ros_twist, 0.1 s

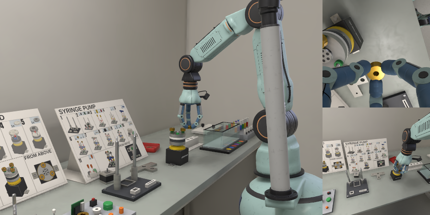R 334 -58 1086, 0 0 -100, -57 83 0, 16, tips 0 -16 146, 14 8 147, -14 8 146. Base. Camera -259 1156 1340, 51 -85 -13, -86 -52 1

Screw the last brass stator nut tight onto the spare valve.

twist: {linear: {x: 0.173, y: -0.039, z: -0.015}, angular: {x: -0.02, y: 0.04, z: 1.57}}
gripper: {position: 0.002}
thumb: {thumb_x: 0.000, thumb_y: 0.000, thumb_z: 0.000}
index: {index_x: 0.000, index_y: 0.000, index_z: 0.000}
middle: {middle_x: 0.000, middle_y: 0.000, middle_z: 0.000}
cmd_vel: {linear: {x: 0.000, y: 0.000}, angular: {z: 0.00}}
